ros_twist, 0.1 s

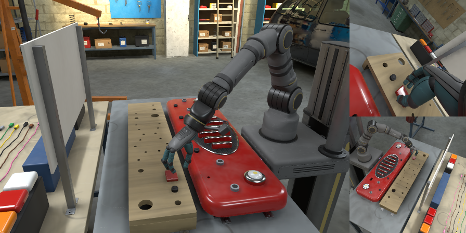R 514 257 953, -1 -1 -100, 96 29 -1, 28, tips 13 19 104, 18 59 106, 3 59 105. Base. Camera 623 846 1374, -15 -90 -41, -99 16 0

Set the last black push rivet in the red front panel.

twist: {linear: {x: 0.023, y: 0.048, z: -0.051}, angular: {x: 0.00, y: 0.00, z: 0.00}}
gripper: {position: 0.028}
thumb: {thumb_x: 0.000, thumb_y: 0.000, thumb_z: 0.000}
index: {index_x: 0.000, index_y: 0.000, index_z: 0.000}
middle: {middle_x: 0.000, middle_y: 0.000, middle_z: 0.000}
cmd_vel: {linear: {x: 0.000, y: 0.000}, angular: {z: 0.00}}
